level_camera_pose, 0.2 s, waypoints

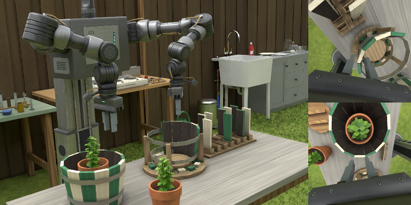R -182 407 1418, 1 100 0, -76 1 66, 30. L 96 453 1804, 2 100 -9, -11 -9 -99, 29. Base. Camera 684, -1 22 98, 100 4 0
R454602605501600500424501566030 L524613701502600491489491401029 B500500500

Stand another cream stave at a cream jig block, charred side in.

R454602604 L535613702501600494465495407029
